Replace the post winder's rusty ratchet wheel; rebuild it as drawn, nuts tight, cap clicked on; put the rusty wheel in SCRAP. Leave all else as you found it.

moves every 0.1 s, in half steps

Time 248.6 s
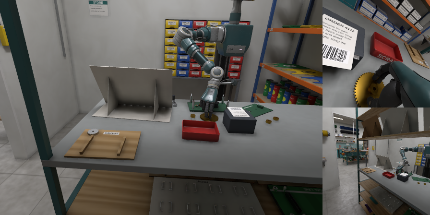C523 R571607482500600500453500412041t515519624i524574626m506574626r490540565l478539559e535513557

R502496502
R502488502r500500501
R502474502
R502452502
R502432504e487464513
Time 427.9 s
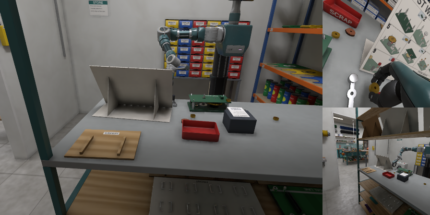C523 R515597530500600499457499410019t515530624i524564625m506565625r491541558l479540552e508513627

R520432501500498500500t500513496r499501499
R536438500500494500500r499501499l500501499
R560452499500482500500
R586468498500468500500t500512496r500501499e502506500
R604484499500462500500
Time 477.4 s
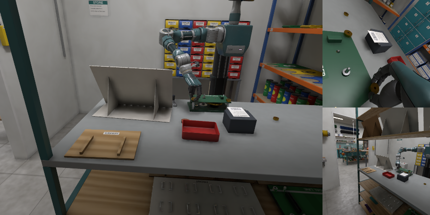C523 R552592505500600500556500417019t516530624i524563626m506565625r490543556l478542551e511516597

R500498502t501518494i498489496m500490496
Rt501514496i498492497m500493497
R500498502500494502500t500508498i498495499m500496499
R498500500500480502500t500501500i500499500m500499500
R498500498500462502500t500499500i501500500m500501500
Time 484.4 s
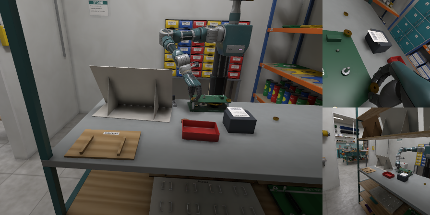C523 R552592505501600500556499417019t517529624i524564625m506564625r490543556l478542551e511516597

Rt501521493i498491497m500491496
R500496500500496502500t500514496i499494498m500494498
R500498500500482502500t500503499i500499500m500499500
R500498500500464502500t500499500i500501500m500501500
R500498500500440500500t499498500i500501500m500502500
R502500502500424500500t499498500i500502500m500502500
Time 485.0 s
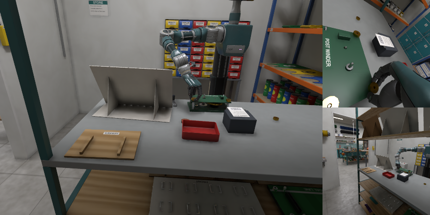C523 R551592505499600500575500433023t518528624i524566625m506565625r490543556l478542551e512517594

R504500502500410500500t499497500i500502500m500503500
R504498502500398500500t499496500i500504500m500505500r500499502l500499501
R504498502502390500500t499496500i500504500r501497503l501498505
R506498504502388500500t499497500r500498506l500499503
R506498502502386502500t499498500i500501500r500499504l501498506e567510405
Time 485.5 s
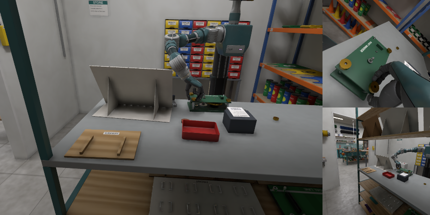C523 R551592505501600499598500518033t516523624i524572625m506571625r490540559l478540554e522523575

R504498504502386502500r500500503
R504496502502386502500r500500502
R504496504502388502500r500500502l500500502
R502496502500388504500r500500502
R502498502500386504500t499500500r500500502
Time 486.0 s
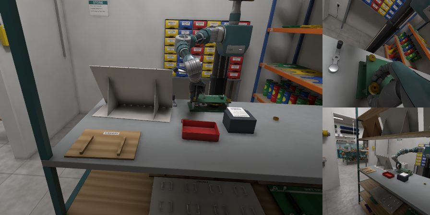C523 R552592505501600499537501593034t516522624i524572625m506571625r490540564l478539559e537523558

R502498502500386504500r500500502
R502498502502386504500
R502496502500386504500
R502498502500388502500
R502498502500388502500
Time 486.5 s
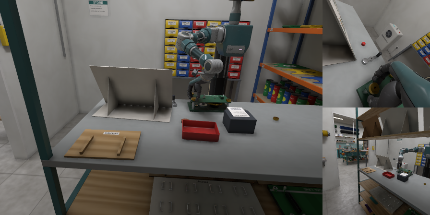C523 R551592505500600499439501580034t515522624i524572625m506571625r490540566l478539559e537518557

R502498502500388502500
R504498502500388502500
R504498502500388502500
R504500502500388502500
R502498502500388500500
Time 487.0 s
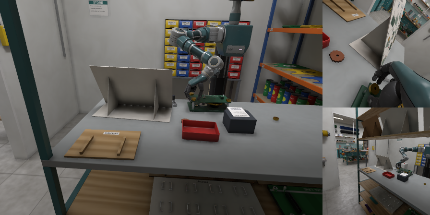C523 R552592505500600499400500490034t515522624i524572625m506571625r490540566l478539559e527513567

R502498504500388500500e448484571
R502498502500388502500
R502498502500388500500
R500500502500388500500
R500498502498398500500t500504500i500496500m500496500
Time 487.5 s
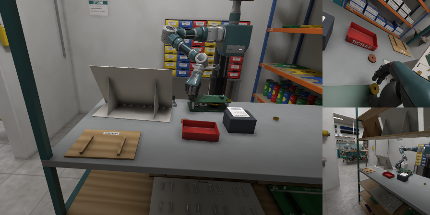C523 R552592505500600501456501410034t515522624i524572625m506571625r490540566l478539559e514511588

R500498502498412500500
R500498502498424498500i500496500
R498498500498442498500t500503500i500496500m500496500
R498498500498470498500t500503500i500496500
R500498500500506498500
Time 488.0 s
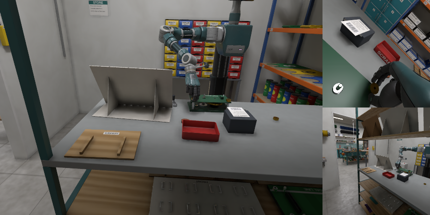C523 R552592505500600500515500401024t515527624i524565625m506565625r490540566l478539559e511511597

R502498502500542498500t501509498i499497499m500497499r500500499
R504498500500568500500t502521493i498491497m500492496r500500497l501500497
R502498500500584500500t503522493i498491497m499491496
R502498498500600500500t504523492i498489497m499490496r500500497e526500433
R502498498498612500500t504526491i498487496m499489496r500500497l501501498
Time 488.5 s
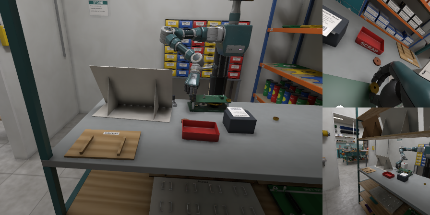C523 R552592505501600500456501410019t514530623i523564625m506563624r490540563l479539557e514512589

R502496498498618500500t504528489i498486495m500489495l501501498
R502496498500618500500t505532487i498484494m500486494r500500497l500500498
R502498498502618500500t505528490i499486496m500488496r500500497l500500498e557508415
R500496500500618500500t505524492i499489497m500490497l500500498
R502496500500618500500t506521493i499491497m500492497r500501498l500501498
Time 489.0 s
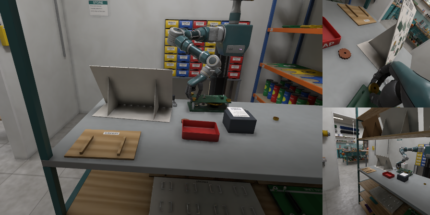C523 R552592505501600499400501492018t512529624i524562625m506562625r490540559l479540553e527514567

R502498500502618500500t506516496i499494498m500494498l500501498
R500498500502618500500t505511498i499496499m500496499r500501499
R500498500500618500500t504508498i499497499m500497499r499501499l500501499e546502456
R500498500500618500500t504507498i499498499m500498499
R500498500500618498500t504505499i500498500r499502500e527508477
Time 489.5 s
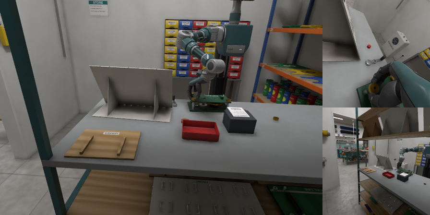C523 R552592505500600499443500582021t514528624i524564625m506564625r490541557l478541551e538517556

R500498502500618498500t504506499i500496499r500501501l501499501
R500498502498616500500t504511498i499494499m500495499
R500498502498616500500t504516496i498492498m499492498l500500501
R500498502498618498500t504514496r500501499l500501500
R500500502500618498500t503511497i499493498m500494498l500501499
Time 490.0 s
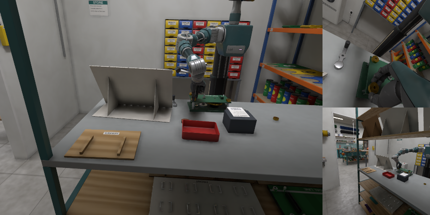C523 R552592505500600499542501591019t515529624i523565626m506563625r490542558l478541552e537522558

R500500504500618498500t502508498i500495499m500497499r500501498
R498500504498618498500t501506499i500496499m500498499
R498498504498618498500t501505499r500499500
R500498504498618498500t501504499i499497499m500498499r500499501l500499501
R500498502498618498500t502504499r500499502l501499502
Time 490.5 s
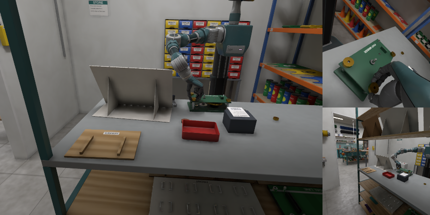C523 R552592505499600500599501510021t515528624i524565626m506564625r490542557l478542551e521522577

R500498502498618498500r500500502
R500498502498610498500t502508498i499495499m500496499
R500498502498594498500t502511497i499493498m500494498r500501499
R500498502498578498500t502513497i499492498l500501499
R502498502498566498500r500501498
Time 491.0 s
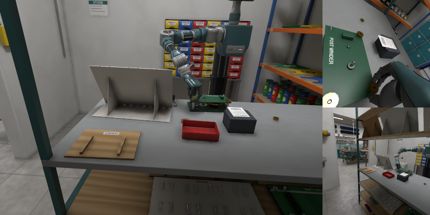C523 R551592505500600500570501429020t516529624i524565625m506563625r490543558l479541553e512517595

R502496502498540498500t501511497l500501498
Rt501510497i499494498
R502498500498502500500t500508498i499495499m500496499r499500499
Rt500507498m500497499
hold
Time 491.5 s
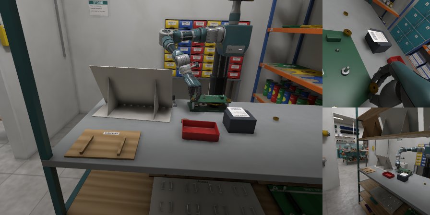C523 R551592505500600499557499418020t516529624i524565626m506563625r490543556l478542551e511516597

R502498502500498500500t500505499i499497499m500498499
R502498502500484500500t500502500i500499500m500499500
R502500502500466502500t500499500i500501500m500501500
R502500502502442502500i500501500m500501500
R502500502502426500500t500498500i500502500m500502500
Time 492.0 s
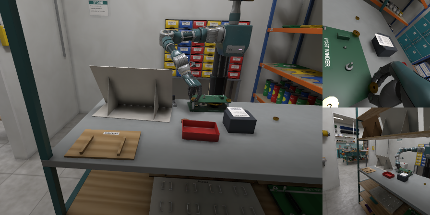C523 R551592505500600500574500433023t516528624i524567626m506564625r489543556l478542551e512518594

R504500502500412500500t500497500i500502500m500503500
R504500504500400500500t500495500i500504499m500507500r500500502l500499501
R504498504500390502500i500504499m500508500r501499504l500498504
R504498502500388502500i500503500m500505500l501497504
R504498502500386502500i500501500m500501500r500497504l501499505e565510405
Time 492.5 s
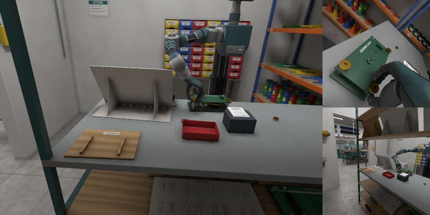C523 R551592505501600499599500516034t515523624i524572625m506572625r490542560l478540554e521523576

R502498502502386502500r500499503
R502496502502386504500l500500503
R502498502500388504500r500500502
R502498502500388504500r500500502l500500502
R500498502500386504500r500500502
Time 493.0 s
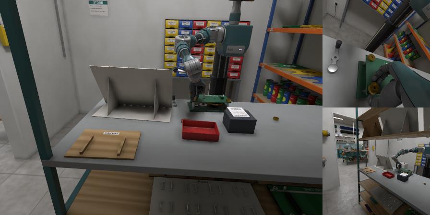C523 R552592505502600499539500592034t515522624i524572625m506571625r490540564l478539558e536523558

R500498502500386504500r500500502
R500498502500386504500
R500498502500386504500
R502498500500386504500r500500501
R502498500500388502500
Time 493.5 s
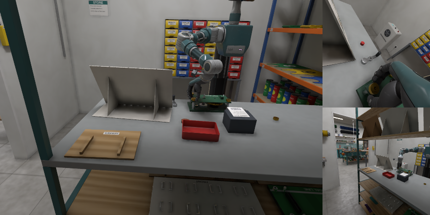C523 R551592505501600500441501581034t515522624i524572625m506571625r490540566l478540559e538519557

R502498502500388502500
R502498502498388502500
R502498502498388502500
R502498502500388500500
R504498502500388502500
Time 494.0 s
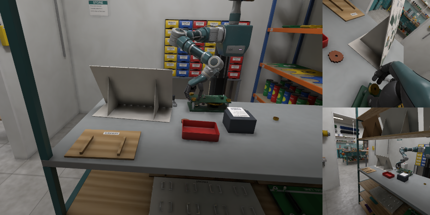C523 R551592505501600499400501492034t515522624i524572625m506571625r490540566l478540559e527514567

R504500504500388502500e446484573
R502500502500388500500
R502498502500388500500
R500498504498388500500
R500498504498396500500t500505500i500495500m500495500
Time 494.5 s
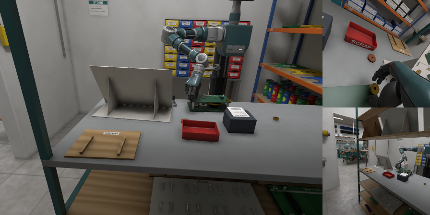C523 R552592505500600500454500411034t515522624i524572625m506571625r490540566l478540559e514511588

R500498502498412500500
R500498500500424500500i500495500m500495500
R500498500498438498500t499504500i500496500m500496500
R498498498498466498500t500509498i499496499m500496498r500500499e496492508
R500498500498502500500t502525491i498488496m500488495r500500497l501500498
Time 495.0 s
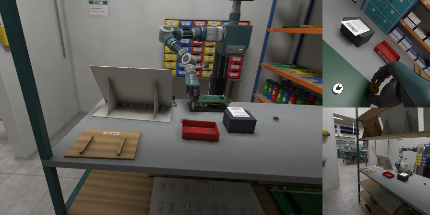C523 R552592505500600500514500401022t516528624i524565625m506565625r490540566l478540559e511511596

R502498502500540500500t504538482i497481493m499482491
R502498500500566498500t504535484i498483494m499485493r500500497l501500497
R502498498500582498500t504532486m500485494r500500497
R502496498500598500500t503529488i498485495m501487495r500500497l500500498
R502496498500610500500t503524491i497488496m501490496r500500497l500500498
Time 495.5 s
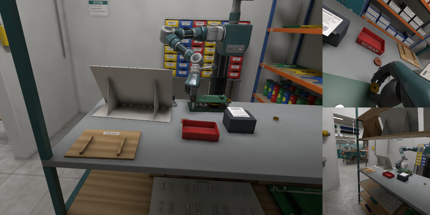C523 R552592505501600500458500409018t515530624i525563625m506563624r490540561l479540556e514512589

R502498498500616500500t502519494i497492498m500492498r500500497l500500498e545502408
R500496498500618500500t502513496i498495498m500495498l500501498
R500496500500618502500t502509497i499496499m500497499r500501497l500501498
R500498500500618502500t503507498i499498499m500498499l500501498
R502498500502618500500
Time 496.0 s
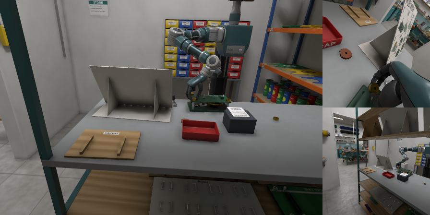C523 R551592505501600499400500490020t513528624i524564625m506564625r491541557l479541552e527514568

R502498502502618498500t505513497i499496499m500496499r499501499l500501499
R502498502500618500500t505520494i499492498m500492497r499502500e551518451
R502498502500618500500t506525491i499488497m500489496r499502499e544504460
R502498502500618500500t505524492e540504464
R500496502500618498500t505522493
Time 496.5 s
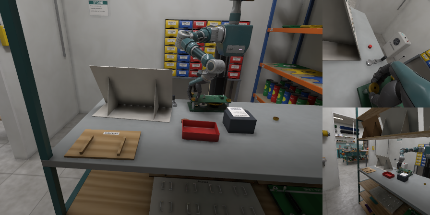C523 R552592505500600499442501581019t514530624i524564625m506564625r490543556l478542551e538517556

R500498502500616498500t505520494i498490497m499491497
R500498502500616498500t505516496i498492498m499493498
R500498502500618498500t504512496i498494498m500495498
R500498502500618498500t503508498i498495499m500496499
R500498504500618498500t502506498i499496498m500497499e460506538
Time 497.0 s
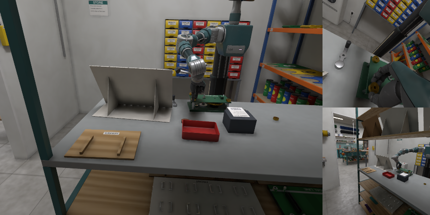C523 R552592505500600500540500592020t516530624i524565625m506564625r490543556l478542551e537523558

R500498504498618500500i499496499
R500498502498618500500i499495498
R500498502498618498500t502510498i498493499m500495499
R500498502498618498500t503515495i498490497m500493497
R500498502498618498500t503518495i498489497m500492497
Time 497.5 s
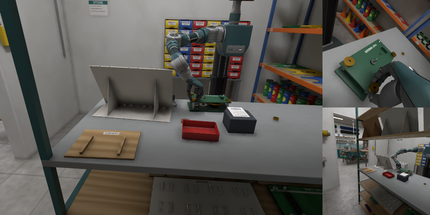C523 R552592505499600500599501512020t516530624i524565626m505564625r490543556l478542551e521521576

R500498502498618498500t502515496
R500498502498610498500t501514496i498490497m500494498
R500498502498594498500t500512497i499492498
R500498502498580498500t500511497i499493498m501496499
R502496500498568498500t499510497
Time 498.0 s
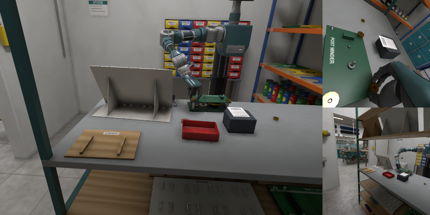C523 R551593505500600501571500429019t517530624i524565625m506563625r490543556l478542551e512517595

R502496500498542500500t499509497i498494498m500497499
R502496500498516500500t499508498m500497499
Rt500507498i499495499
Rt500509498i499494499
R502498502500498500500t500508498i499495499
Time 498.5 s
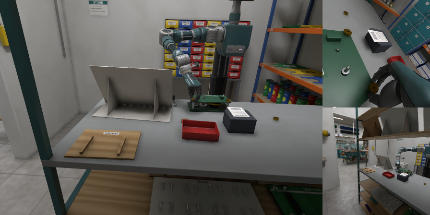C523 R552592505500600500556500417020t516529624i524565626m506564625r490543556l478542551e511516597

R502498502500484500500t500503499i499498499m500499499
R500500502500468500500t500499500i500501500m500501500
R500500502500446502500i500501500m500502500
R502498502500428500500t499498500i500502500m500502500
R504500502500414500500t499497500i500502499m500503500
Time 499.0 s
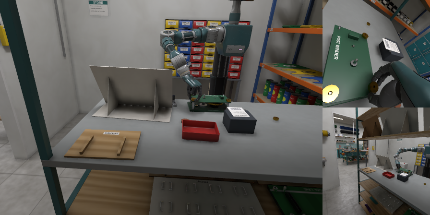C523 R551593505500600500586500449025t517527624i524568626m506566625r490543556l478542551e513518592

R504500502500404500500t499495500i500504499m500506500r500499501l500499501
R506498502500394502500i500504500m500505500r500498504l500500503
R506498502502390502500t499497500i500502500r500499503l501498505
R504498502502390502500r500499507l500499503
R504498502502390502500l501498504
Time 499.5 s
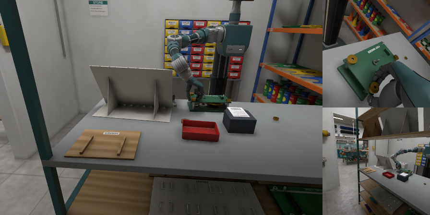C523 R551593505501600499592500540034t516523624i524571625m506571625r490541562l478540556e524524572

R502498504502390502500r500499505
R502498504502390502500r500500502l501499503
R502496502500388504500r500500501
R502496502500388504500r500500501
R502498502500390504500l500500501
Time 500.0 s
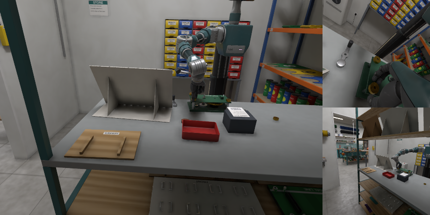C523 R552592505502600499516500599034t515522624i524571625m506571625r490540566l479539559e538523557

R502500502500390504500
R500498502500390504500
R502498502500390504500
R502498502500390502500
R502498502500390502500
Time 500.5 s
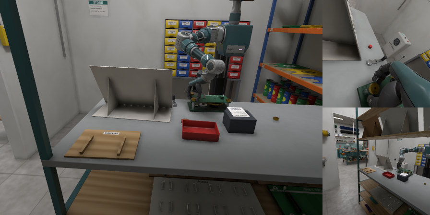C523 R552593505501600499426501567034t515522624i524571625m506571625r490540566l478539560e537519557

R502498502500390502500
R502498502500390502500
R502498502500392502500
R502498502500392500500e451478556
R502498502500392500500
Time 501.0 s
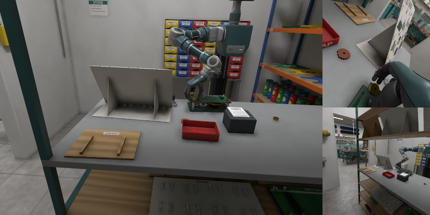C523 R551593505500600500403500475034t515522624i524571625m506571625r490540566l478539560e526514568

R502498502500390500500
R502498502498390500500
R502500504498392500500
R502498502498396500500t500504500i500497500m500496500
R502498502498404500500t500505500i500496500m500495500
